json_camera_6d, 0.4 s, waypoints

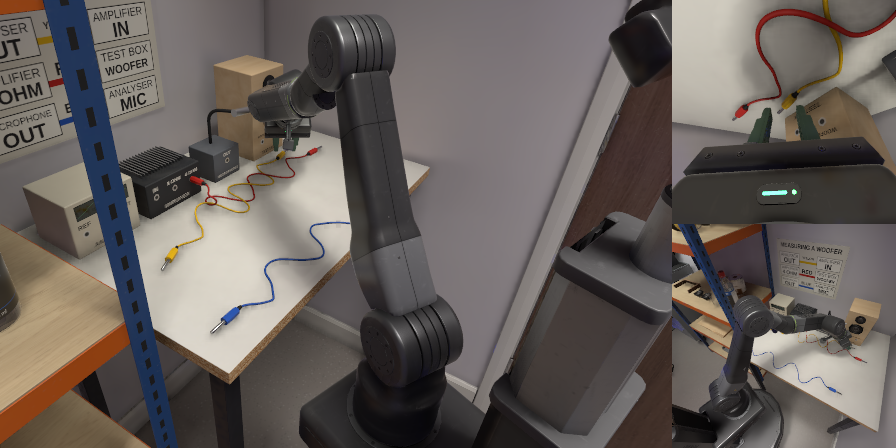R -134 -204 1222, -16 38 91, -98 5 -19, 35. Camera 573, 7 -82 -56
{"arm": {"position": [-0.134, -0.204, 1.222], "rotation": [0.115, 0.923, -0.367, -0.980, 0.045, -0.193], "gripper": 0.035}}

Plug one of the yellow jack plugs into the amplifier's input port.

{"arm": {"position": [-0.146, -0.196, 1.248], "rotation": [0.251, 0.874, -0.415, -0.944, 0.125, -0.307], "gripper": 0.041}}
